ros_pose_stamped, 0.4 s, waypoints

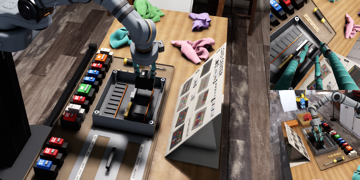R 656 -29 986, -1 46 -89, 0 89 46, 51. Base. Camera 838 -1136 1837, -15 75 -65, 97 22 3
pose: {position: {x: 0.6556, y: -0.0288, z: 0.9858}, orientation: {x: 0.000, y: -0.971, z: -0.239, w: 0.004}}
gripper: {position: 0.0514}
base: {forward: 0.0000, left: 0.0000, turn_left: 0.000}

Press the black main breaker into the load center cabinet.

pose: {position: {x: 0.6719, y: -0.0105, z: 0.9461}, orientation: {x: -0.002, y: -0.971, z: -0.241, w: -0.001}}
gripper: {position: 0.0123}
